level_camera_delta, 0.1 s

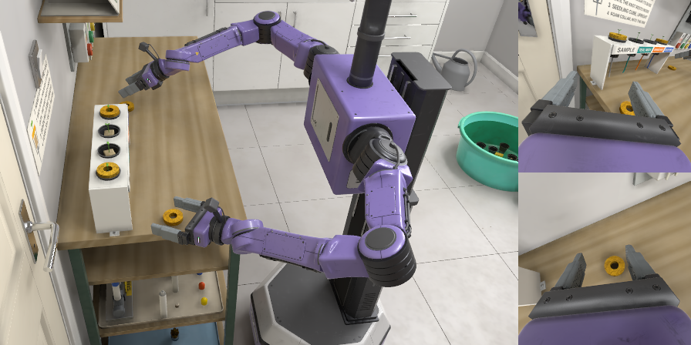R -374 866 1481, -83 56 6, 8 0 100, 73. L -152 854 869, -92 11 37, 38 0 93, 94. Base. Camera 961, 5 63 78, 100 -8 0

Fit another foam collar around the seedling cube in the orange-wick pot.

R497508515500502500500 L500500500500500500500 B500500500
